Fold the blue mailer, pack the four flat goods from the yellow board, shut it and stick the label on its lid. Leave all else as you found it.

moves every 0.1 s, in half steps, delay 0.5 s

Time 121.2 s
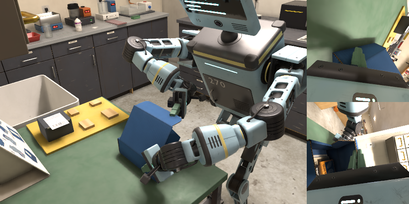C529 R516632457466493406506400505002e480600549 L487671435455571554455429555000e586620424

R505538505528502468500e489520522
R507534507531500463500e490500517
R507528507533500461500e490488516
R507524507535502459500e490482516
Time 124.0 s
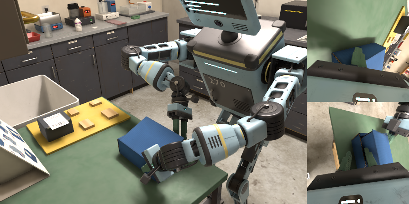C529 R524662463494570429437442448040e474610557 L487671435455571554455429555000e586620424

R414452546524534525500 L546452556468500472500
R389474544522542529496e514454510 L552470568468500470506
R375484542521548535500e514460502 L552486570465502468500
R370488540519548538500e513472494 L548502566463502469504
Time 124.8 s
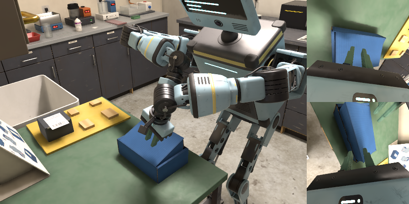C529 R504642482459581457435441452031e477585564 L496647445478594525438467571023e585589429

R378496505508530515500 L509544507498500500500
R378496505508532515500 L507540505e496510499
R378498505508532515500 L503532504e496508501
R377498503508530515500 L500526502e496508501
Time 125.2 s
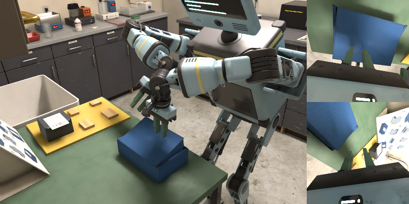C529 R477640489431571486436431466031e479581563 L505651457497600501435497576027e579580438

R379500503508528513500 L500516500
R388504505506524513500 L500510500
R409524511503516510500
R431536514
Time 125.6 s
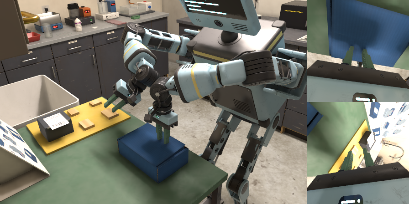C529 R450639491423563508437426476031e479585560 L507661459499600498435501576026e578582439

R459528510501502504500e499520492
R482512504
R496504499
hold
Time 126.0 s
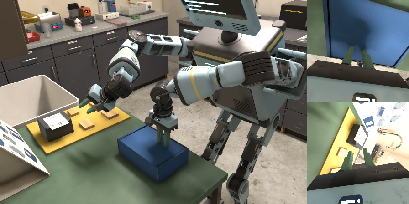C529 R422640492422554530440421486031e481595549 L507663459498600498435500576026e577583439

hold
R498502498
R495504497498498502497 L500504498502500500500
R486512488488496516500 L500482488502500502500
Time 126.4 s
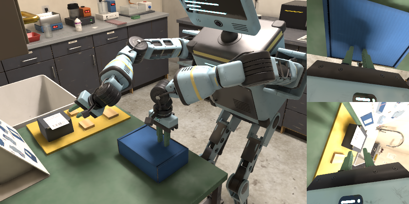C529 R415645494421553532441420487031e481598548 L507663459498600498435500576026e577583439

R475522477476494534500 L499456476505500505500
R472528472472492542500e493542505 L497442464511500509500
R472528472470490543500 L500446456518500512500
R470528474470490543500 L499448450522500513500
R471528478473492540497e503562492 L499454452520500513500
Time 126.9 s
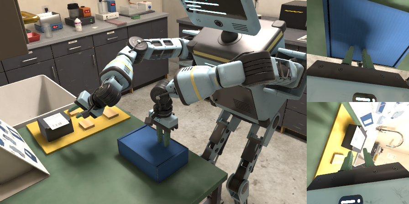C529 R415645493421552531442420487028e481598548 L507663459498600498435500576026e577583439

R477528491482494527500e500556498 L500474472511500509500
R479526507490496514496 L499492492
R480514519
R481510525
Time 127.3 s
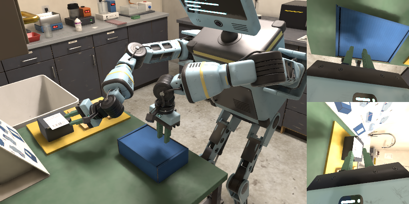C529 R409651488408533518467406503028e479606548 L506653452492600506435491576027e584581433

R481504525
R481502523500500500476
R488502516
L500500500
